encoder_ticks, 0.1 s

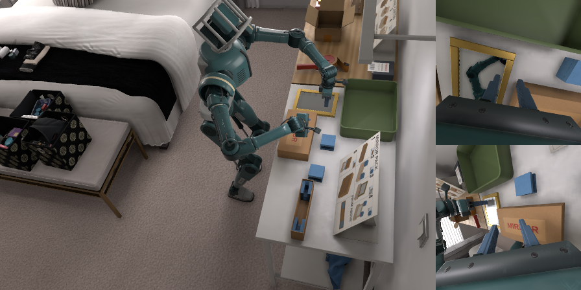R joints 61 64 -59 102 -73 66 31, 482 -214 997, 17 64 -75, 5 -76 -64, 45. L joints 78 14 -86 66 -100 85 -130, 550 54 888, 0 -3 -100, -2 -100 3, 36. Torso joints 409. Base. Camera 635 -1440 2491, -29 55 -78, 95 27 -17
2745,2773,1375,3209,1219,2797,2397,45,2931,2206,1072,2796,906,3010,574,36,409,0,0,2048

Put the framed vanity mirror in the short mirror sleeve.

2774,2693,1360,3228,1184,2797,2506,45,2905,2172,1047,2746,880,2979,550,36,410,0,0,2048
